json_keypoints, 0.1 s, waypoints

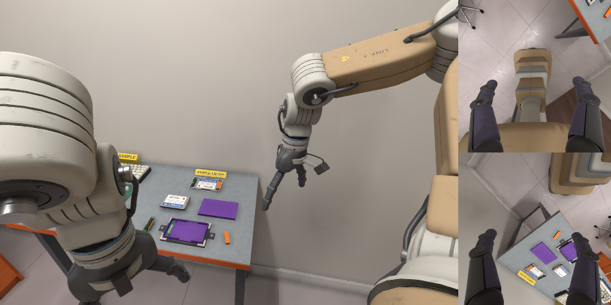R 326 -426 220, 0 0 -100, 0 100 0, 126, tips 0 -74 146, 0 74 147. L 282 -34 246, 0 0 -100, 0 -100 0, 126, tips 0 75 146, 0 -74 147. Base. Head -37 31. Camera 88 -57 599, 68 -52 -52, -61 -80 0
{"right": {"points": [326.3, -426.7, 339.9, 326.2, -499.5, 219.8, 326.3, -353.4, 220.1], "thumb": [0.0, -74.4, 146.1], "index": [0.0, 73.6, 146.7]}, "left": {"points": [282.2, -34.7, 365.8, 281.9, -107.5, 245.7, 281.9, 38.6, 245.9], "thumb": [0.0, 74.6, 146.0], "index": [0.0, -74.0, 146.6]}, "base": [0.0, 0.0, 0.000], "head": [-0.650, 0.541]}

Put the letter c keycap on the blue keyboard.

{"right": {"points": [326.6, -426.9, 339.7, 326.4, -499.9, 219.6, 326.6, -353.8, 219.7]}, "left": {"points": [282.2, -35.2, 365.8, 282.0, -108.2, 245.8, 282.1, 37.9, 245.8]}, "base": [40.8, 44.0, -0.132]}
